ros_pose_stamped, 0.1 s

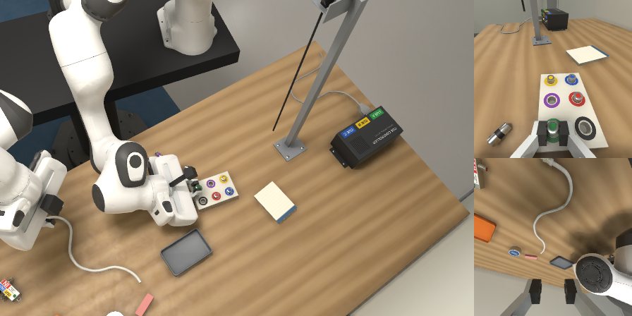R 559 -200 200, 24 29 -93, -76 64 0, 27. L 564 155 32, 8 90 -43, 100 -9 0, 13. Camera 989 -99 1262, -34 29 -90, 43 89 13
right_pose: {position: {x: 0.5594, y: -0.1996, z: 0.2002}, orientation: {x: -0.414, y: 0.890, z: 0.081, w: 0.173}}
right_gripper: {position: 0.0270}
left_pose: {position: {x: 0.5639, y: 0.1550, z: 0.0318}, orientation: {x: -0.625, y: -0.571, z: -0.393, w: 0.360}}
left_gripper: {position: 0.0127}

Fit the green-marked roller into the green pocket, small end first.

right_pose: {position: {x: 0.5594, y: -0.1995, z: 0.2002}, orientation: {x: -0.414, y: 0.890, z: 0.081, w: 0.173}}
left_pose: {position: {x: 0.5640, y: 0.1549, z: 0.0318}, orientation: {x: -0.620, y: -0.572, z: -0.394, w: 0.364}}
left_gripper: {position: 0.0267}
